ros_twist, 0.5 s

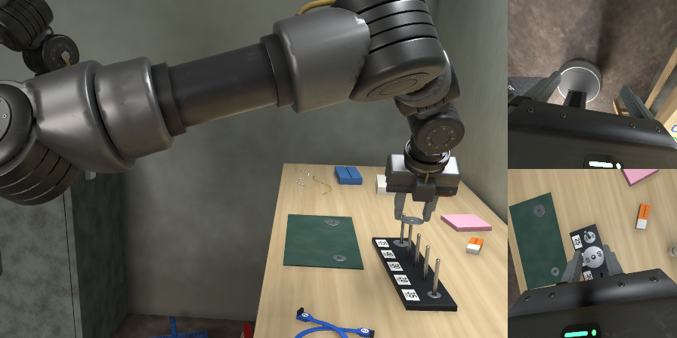R 541 -686 90, 50 4 -87, 9 -100 0, 38. L 454 -51 144, 0 0 -100, 0 -100 0, 110. Camera -375 -604 399, 94 21 -26, 22 -97 1

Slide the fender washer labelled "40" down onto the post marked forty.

right_twist: {linear: {x: 0.000, y: 0.000, z: -0.042}, angular: {x: 0.00, y: 0.00, z: 0.00}}
right_gripper: {position: 0.029}
left_twist: {linear: {x: 0.000, y: 0.000, z: 0.000}, angular: {x: 0.00, y: 0.00, z: 0.00}}
left_gripper: {position: 0.110}
